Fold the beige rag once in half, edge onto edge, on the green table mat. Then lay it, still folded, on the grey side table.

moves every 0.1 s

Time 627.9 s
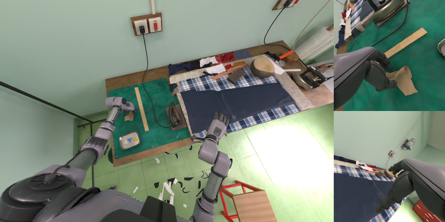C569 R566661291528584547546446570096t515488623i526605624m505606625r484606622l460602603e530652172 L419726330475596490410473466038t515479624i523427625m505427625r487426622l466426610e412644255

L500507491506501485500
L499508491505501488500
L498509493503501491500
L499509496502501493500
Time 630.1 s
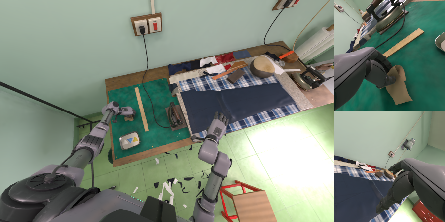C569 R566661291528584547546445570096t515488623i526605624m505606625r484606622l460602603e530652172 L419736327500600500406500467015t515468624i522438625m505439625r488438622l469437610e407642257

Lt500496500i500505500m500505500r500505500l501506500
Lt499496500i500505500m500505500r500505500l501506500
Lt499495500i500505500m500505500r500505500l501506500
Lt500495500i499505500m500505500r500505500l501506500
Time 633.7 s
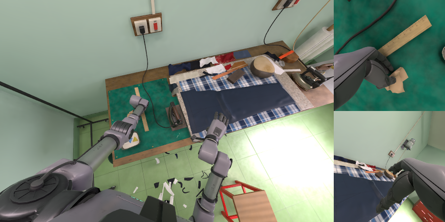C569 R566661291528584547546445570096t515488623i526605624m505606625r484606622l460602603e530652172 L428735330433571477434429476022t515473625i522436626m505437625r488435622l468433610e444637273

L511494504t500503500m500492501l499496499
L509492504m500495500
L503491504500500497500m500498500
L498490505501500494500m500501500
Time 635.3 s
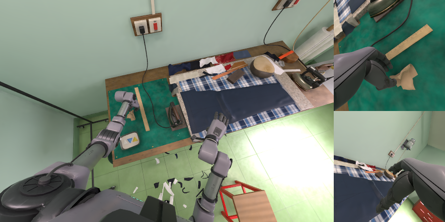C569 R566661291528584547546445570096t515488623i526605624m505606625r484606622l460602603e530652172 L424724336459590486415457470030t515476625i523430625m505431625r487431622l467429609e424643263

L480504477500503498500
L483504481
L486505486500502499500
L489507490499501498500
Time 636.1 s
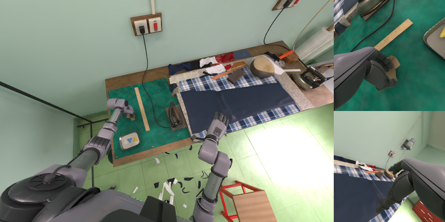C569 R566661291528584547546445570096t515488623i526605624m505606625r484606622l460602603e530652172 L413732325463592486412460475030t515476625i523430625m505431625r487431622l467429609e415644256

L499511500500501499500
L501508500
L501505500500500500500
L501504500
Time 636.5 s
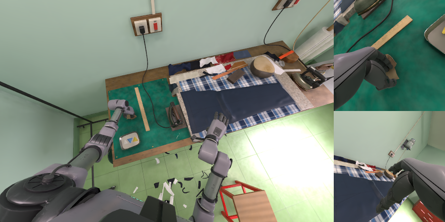C569 R566661291528584547546445570096t515488623i526605624m505606625r484606622l460602603e530652172 L413735325464592486411461476030t515476625i523430625m505431625r487431622l467429609e417644259

hold
Lm500499500
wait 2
L501501500500500501500
L502501500499500502500
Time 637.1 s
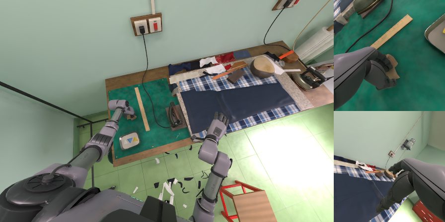C569 R566661291528584547546445570096t515488623i526605624m505606625r484606622l460602603e530652172 L413736325463592486411461475030t515476625i522430625m505431625r487431622l467429609e418644259

L504501501499500503500
L505501502499500504500
L506501501499499504500
L507501501498499505500i500499501
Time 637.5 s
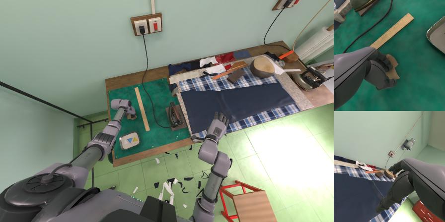C569 R566661291528584547546445570096t515488623i526605624m505606625r484606622l460602603e530652172 L415736326458590485414456476029t515476625i522432625m505432625r487431622l467429609e421644260

L508501501498498506500
L509501502498498506500m500497501
L510501501498498506500
L510501501497498507500i500497500m500496501r500499500
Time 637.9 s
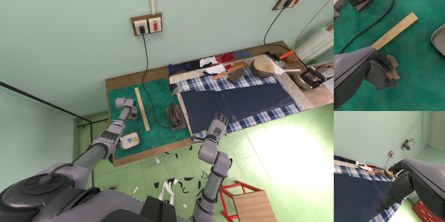C569 R566661291528584547546445570096t515488623i526605624m505606625r484606622l460602603e530652172 L418735327451585481419448474029t515476625i522432626m505433625r487431621l467429609e427644262

L511501501497497509500m500495501
L512500502497497509500
L509500501m500493502
L504501499499500502500
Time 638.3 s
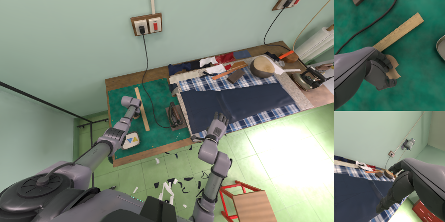C569 R566661291528584547546445570096t515488623i526605624m505606625r484606622l460602603e530652172 L421735328444579477425439473029t515476625i523430625m505433624r487431621l467429609e433642266

Li500501500m500493502r500499501
Lm500493502
L500502498
L496502497500500498500m500493502r500499500
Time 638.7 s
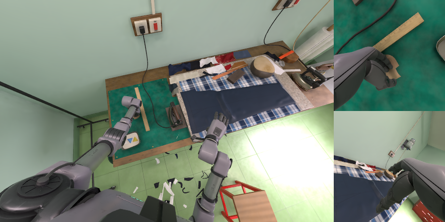C569 R566661291528584547546445570096t515488623i526605624m505606625r484606622l460602603e530652172 L422735328443579477426439473030t515476625i522431625m505432625r487430622l467429609e434642266

L493502496501500495500m500492502
L488501494502500493500m500493501
L483502493502500493500r500501500
L479503493501500493500
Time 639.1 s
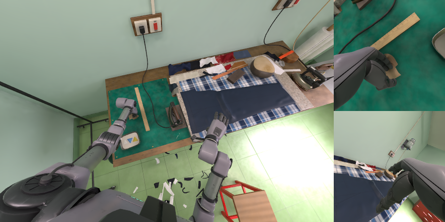C569 R566661291528584547546445570096t515488623i526605624m505606625r484606622l460602603e530652172 L417735326452586480419448472032t515476625i522431625m505427626r487430622l467429609e426644261

L477502493502500493500m500498501
L477502492502500493500m500499501
L479503492502501493500
L483502495502501493500m500500501
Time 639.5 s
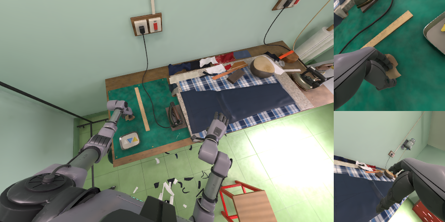C569 R566661291528584547546445570096t515488623i526605624m505606625r484606622l460602603e530652172 L408736324462591484414458471031t515476625i522431625m505428626r487431622l467429609e416644258

L488501496502500494500m500500501
L493498497502500495500m500501500
L497494499501501497500
L498489501501501497500m500501499
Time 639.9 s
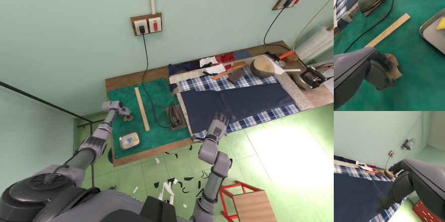C569 R566661291528584547546445570096t515488623i526605624m505606625r484606622l460602603e530652172 L406734323468594486411465471031t515476625i522431625m505429626r487431622l467429609e410643255

L499487503502500497500m500501499
L500487507503500497500
L503488512503501496500m500501500
L505488519503502495500
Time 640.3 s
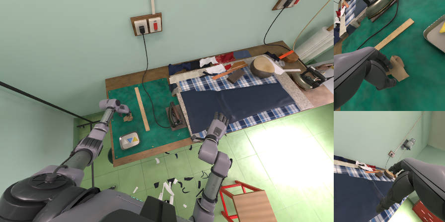C569 R566661291528584547546445570096t515488623i526605624m505606625r484606622l460602603e530652172 L407729326472595490409470470031t515476625i522431625m505430625r487431622l467429609e406642254

L505488523502502495500
L504492516501501496500
hold
hold
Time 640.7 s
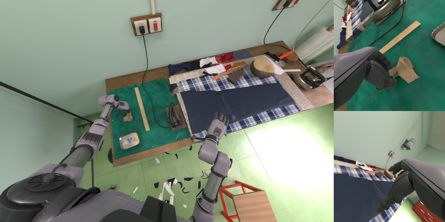C569 R566661291528584547546445570096t515488623i526605624m505606625r484606622l460602603e530652172 L408726332477597492407476471030t515476625i522431625m505431625r487431622l467429609e407640260

hold
hold
L499493500502501495500t500495500i500504500m500504500r500504500l501503500
L499487499505502490500t500492500i499507500m500507500r501508500l501506500
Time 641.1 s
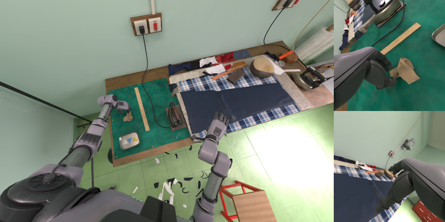C569 R566661291528584547546445570096t515488623i526605624m505606625r484606622l460602603e530652172 L409725333480598494407479471029t515475625i522431625m505432625r487431622l467430609e405640259

L496484499505502488500t500489500i499510500m500510500r501511500l502509500
L497484499505503488500t500495500i499505500m500506500r501506499l502509500
L498484500505503488500t500495500i499506500m500506500r500505499l501504500
L498484499505503488500t500496498i500503499m500501499l501503500
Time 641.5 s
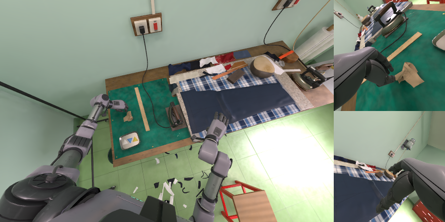C569 R566661291528584547546445570096t515488623i526605624m505606625r484606622l460602603e530652172 L408717333500600503403500475009t515465625i521441626m505442626r488442621l469440609e395636255

L498484499505503487500t500495498i500503499m500502499
L498485499504502488500t500499500i500501500m500501500
L498485500504502488500t500498500i500502500m500502500
L498486500505503488500
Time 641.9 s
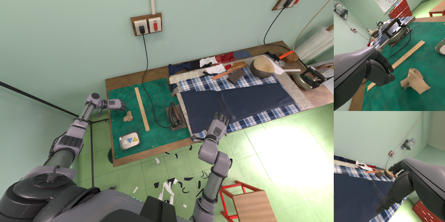C569 R566661291528584547546445570096t515488623i526605624m505606625r484606622l460602603e530652172 L408711332516598509404517479004t515463624i521443625m505443625r488443621l469441609e388632255

L498491500t500501500i500500501m500501500
L499497500501500498500i500499500m500499500
L501500500500500499500t500502501i500499500m500499500
hold
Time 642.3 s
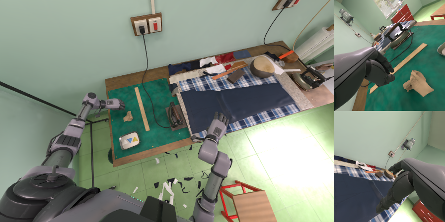C569 R566661291528584547546445570096t515488623i526605624m505606625r484606622l460602603e530652172 L408708333522597512405524481005t515463624i521443625m505443625r488443621l469441609e386630255

hold
hold
R500505500e500505500 L501505500e500505500
R500512500e500512500 L500512500e500513500
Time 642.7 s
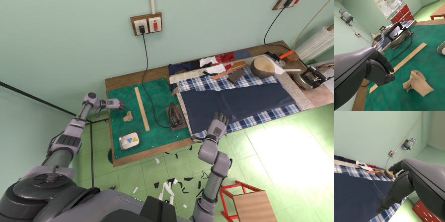C569 R566661291528584547546445570096t515488623i526605624m505606625r484606622l460602603e530652172 L408708333522597512405524481005t515463625i521443625m505443625r488443621l469441609e387631256

R500519500e500518500 L500520499e501519500
R500525500e500520499 L500525500e503522502
R500525500e500520499 L500524500e503521502
R500522500e500520499 L500522500e501521501
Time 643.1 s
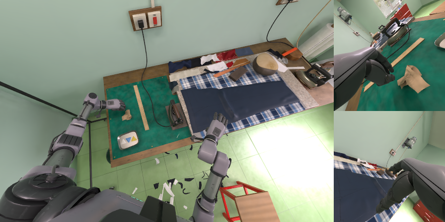C569 R566663291528584547546445570096t515488623i526605624m505606625r484606622l460602603e530652171 L408710333522597512405524481005t515463625i521443625m505443625r488443621l469441609e388631256

R500519500e500520500 L499519500e500519500
R500519500e500520500 L500519500e499520500
R500516500e500520501 L500516500e497519498
R500509500e500517502 L500510500e495514496
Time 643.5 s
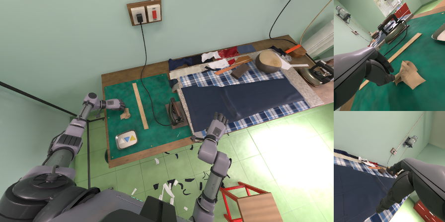C569 R566662291528584547546445570096t515488623i526605624m505606625r484606622l460602603e530651171 L408709333522597512405524481005t515463625i521443625m505443625r488443621l469441609e387630256

hold
hold
hold
hold
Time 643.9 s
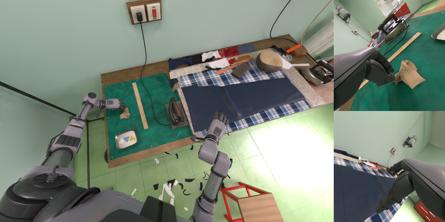C569 R566660291528584547546445570096t515488623i526605624m505606625r484606622l460602603e530652172 L408708333522597512405524481005t515463625i521443625m505443625r488443621l469441609e386630255

hold
L500506500499500497500
L500512500498501494500
L501514501499501495500
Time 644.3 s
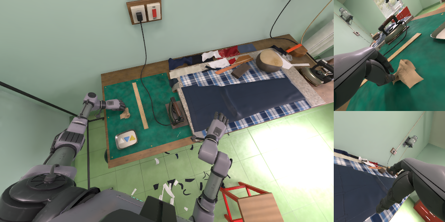C569 R566661291528584547546445570096t515488623i526605624m505606625r484606622l460602603e530652172 L408711332527596510406528481005t515463625i521443625m505443625r488443621l469441609e390631260

L503513501499500497500
L504513500
L504511501500500500500
L503508501
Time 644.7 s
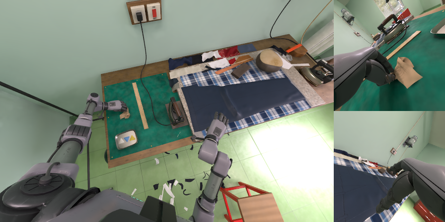C569 R566661291528584547546445570096t515488623i526605624m505606625r484606622l460602603e530652172 L410717333530595510407531481005t515463625i521443625m505443625r488443621l469441609e396630267

L502505501
L501504500
L501503499
L502503499t499502500
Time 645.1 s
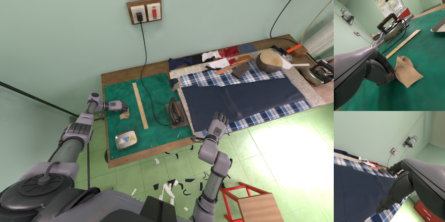C569 R566661291528584547546445570096t515488623i526605624m505606625r484606622l460602603e530652172 L410717333529595510407531481003t516461624i521443625m505443625r488443621l469441609e398630270

hold
Lt499503501
hold
L502502499500500501500t499507501i500497500m500498500r500497500l500498500
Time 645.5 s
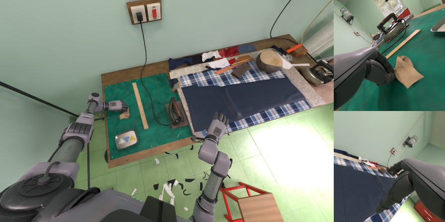C569 R566661291528584547546445570096t515488623i526605624m505606625r484606622l460602603e530652172 L410718333529595510407530481003t516461624i521443625m505443625r488443621l469441609e398629270

L504503500498500506500t499512501i501494500m500494500r499494500l499494500
L508503500497500512500t498517501i501491500m500491500r499491500l498492500
L509503500497500512500t498522501i501489500m500489500r499490500l498492500
L507503499498499509500t498526500i501489500m500489500r499490500l498490500
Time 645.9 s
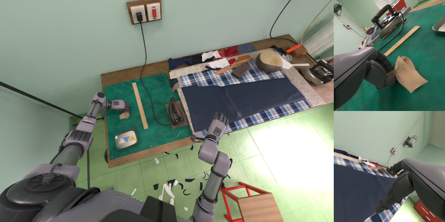C569 R566661291528584547546445570096t515488623i526605624m505606625r484606622l460602603e530652172 L412718334516599506403517480019t515468623i522434625m505434625r488434621l468433609e397634262

L505503500498499507500t499528500i501489500m500490500r499490500l498490500
L504503499498499506500t499526500
L504503499498499504500t499520500l499496500
L503503499499499503500i500499500
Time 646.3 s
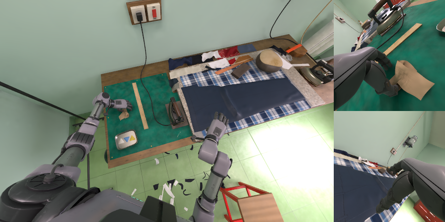C569 R566661291528584547546445570096t515488623i526605624m505606625r484606622l460602603e530652172 L414718334506600503403507478056t514495623i523423625m505424625r487424621l466423609e398636259

L502503499499499502500t500506500
L503503499498498501500t500500501
L503502500t501496501
L504502499499499500500t502492501
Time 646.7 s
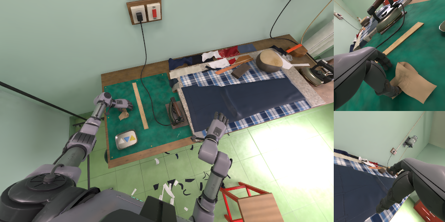C569 R566661291528584547546445570096t515488623i526605624m505606625r484606622l460602603e530652172 L415718335504600501403504476058t514496624i523423625m505424625r487424621l466423609e400637259

L504502499499499500500t502490501
Lt502489500
L502502500499499499500t502488500
L502502499499498499500t501489500
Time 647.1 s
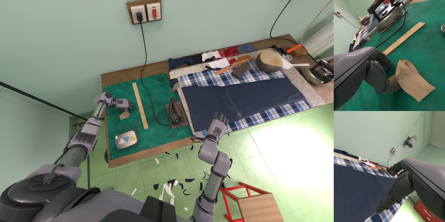C569 R566661291528584547546445570096t515488623i526605624m505606625r484606622l460602603e530652172 L416718335503600500403503475047t515486624i523423625m505424625r487424621l466423609e400637260

L502502499t501491500
Lt500493500
hold
hold
hold
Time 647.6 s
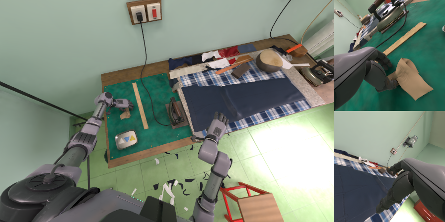C569 R566661291528584547546445570096t515488623i526605624m505606625r484606622l460602603e530652172 L416718335503600500403503474041t515480624i523423625m505424625r487424621l466423609e400637259

L500494498500499500500l500502500
L500487497500498502500t500497500i500504500m500504500r500504500l501505500
L499485498500498503500l501505500
L500486498500497502500i500504500m500504500r500504500
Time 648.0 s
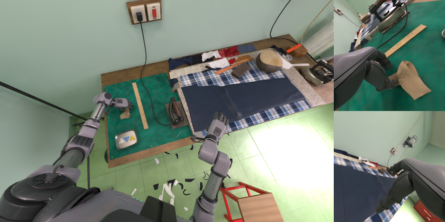C569 R566661291528584547546445570096t515488623i526605624m505606625r484606622l460602603e530652172 L416713334501600500404501472036t515477624i523426625m505427625r487427621l467427609e397637255

L501489496500495502500i500501500m500499500r500504500l501503500
L502492494499493502500t500497500i500501500m500499500r500504500l501503500
L503494492499491502500t500500501i500502500m500502500r500501500l500501500
L503495491499490502500t500498500i500501500m500501500l500499500
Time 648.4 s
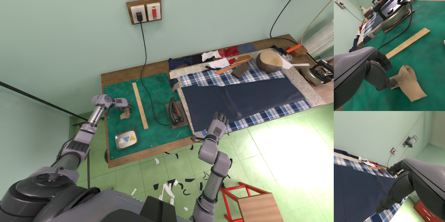C569 R566661291528584547546445570096t515488623i526605624m505606625r484606622l460602603e530652172 L416709332497600499408497462033t515476624i523428625m505427625r487431621l467430609e393638249

L504496489499488502500t500501500
L504497488499488501500i500501500m500501500
L503499492500492500500
hold
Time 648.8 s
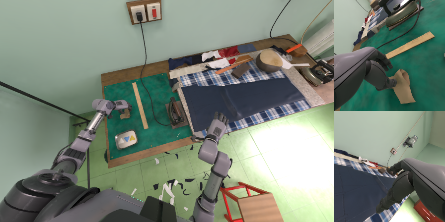C569 R566661291528584547546445570096t515488623i526605624m505606625r484606622l460602603e530652172 L418708328496600497414495449032t515476624i523429625m505429625r487430621l467429609e390638241

L501500501500500500500
hold
L500501499
L502507497500499498500
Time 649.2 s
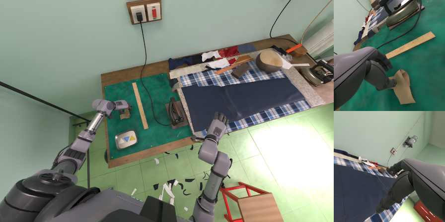C569 R566661291528584547546445570096t515488623i526605624m505606625r484606622l460602603e530652172 L418708327496600497415495448032t515477624i523430625m505429625r487430621l467429609e390639241

L504512496500499496500
L504514496500499496500
L503512497500499497500
L501509499
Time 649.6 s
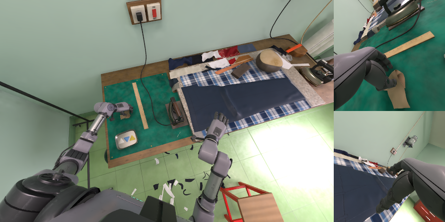C569 R566661291528584547546445570096t515488623i526605624m505606625r484606622l460602603e530652172 L420713326501600497416499446032t515477624i523430625m505429625r487430621l467429609e392640240

L501507500500500499500
L500507500
L500505500
L500503500
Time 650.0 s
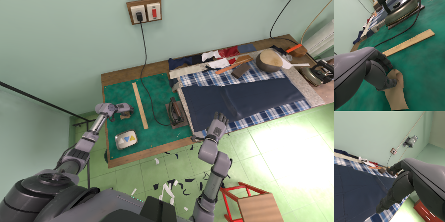C569 R566661291528584547546445570096t515488623i526605624m505606625r484606622l460602603e530652172 L420717326502600497416500446032t515477624i523430625m505429625r487430621l467429609e393641241

hold
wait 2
Lt500497500i500503500m500503500r500503500l501503500
Lt500496500i500504500m500504500r500504500l501505500
Lt500496500i500504500m500504500r500504500
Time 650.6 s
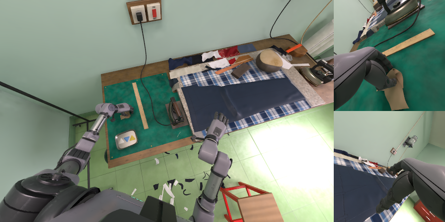C569 R566661291528584547546445570096t515488623i526605624m505606625r484606622l460602603e530652172 L420717326502600497416500446027t515474624i522432625m505432625r487432621l467432609e394641241

Lt500496500i500504500m500504500r500504500l501505500
Lt500496500i500504500m500504500r500504500l501504500
Lt500496500i500504500m500504500r500504500l501504500
Lt500496500i500504500m500504500r500504500l501504500
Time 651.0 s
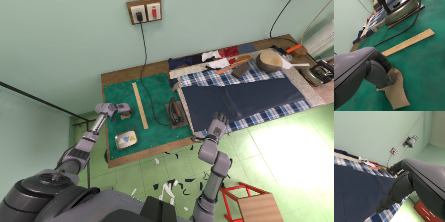C569 R566661291528584547546445570096t515488623i526605624m505606625r484606622l460602603e530652172 L420717326502600497416500446019t515470624i522436625m505436625r488436621l468437609e394641241

Lt500496500i500504500m500504500r500504500l501504500
Lt500496500i500504500m500504500r500504500l501504500
Lt500496500i500504500m500504500r500504500l501505500
Lt500496500i500505500m500504500r500504500l501505500
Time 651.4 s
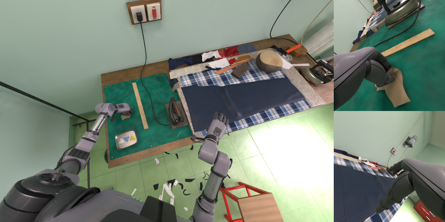C569 R566661291528584547546445570096t515488623i526605624m505606625r484606622l460602603e530652172 L420717326502600497416500446009t515466624i521441625m505441625r488441621l470441609e394641241

Lt500496500i500505500m500504500r500504500l501505500
Lt500496500i500505500m500505500r500504500l501505500
Lt500496500i500505500m500505500r500504500l501505500
Lt500496500i500505500m500505500r500504500l501505500
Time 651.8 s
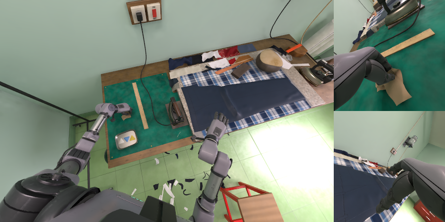C569 R566661291528584547546445570096t515488623i526605624m505606625r484606622l460602603e530652172 L420717326502600497416500446000t515462625i521447626m505447625r489447621l471448609e394641241

Lt500494500i499506499m500505500r500504500
Lt500492499m500506499r500505500
Lt500493498m500502499
Lt500489497i499506498m500504498
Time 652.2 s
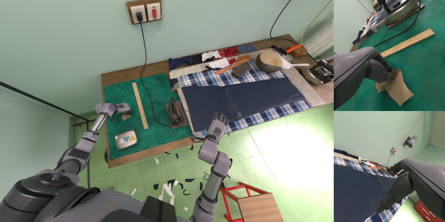C569 R566661291528584547546445570096t515488623i526605624m505606625r484606622l460602603e530652172 L420717326502600497416500446000t515462626i521448626m505449627r489452622l472452609e394641241

hold
L500496500500500501500
L500488500500501502500
L500481499500502503500
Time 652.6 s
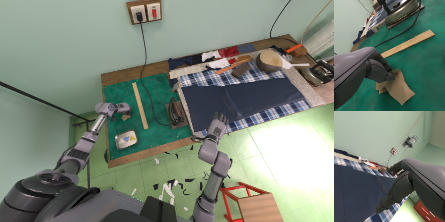C569 R566661291528584547546445570096t515488623i526605624m505606625r484606622l460602603e530652172 L420714326501600497415499447000t515462626i521449626m505449626r489453621l472452609e393640240

L500476500500503504500
L499477500499503506500
L495481499498503507500
L489484497497504507500
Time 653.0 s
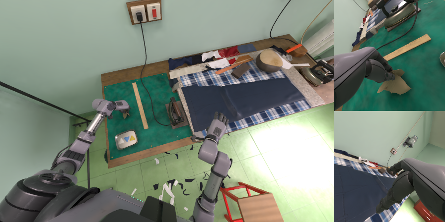C569 R566661291528584547546445570096t515488623i526605624m505606625r484606622l460602603e530652172 L419706326493600496414492450000t515462626i521449626m505449626r489453621l472452609e389638239

L481486495496505509500
L474487494494506511500
L470490493493506512500
L476493495495505509500
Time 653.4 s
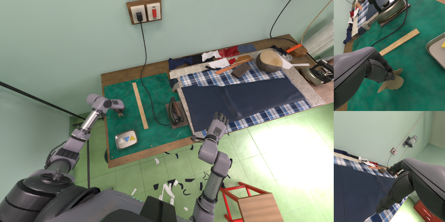C569 R566661291528584547546445570096t515488623i526605624m505606625r484606622l460602603e530652172 L408699322476596490412474459000t515462626i521449626m505449626r489453621l472452609e384634242

L488496497497502505500
hold
hold
hold
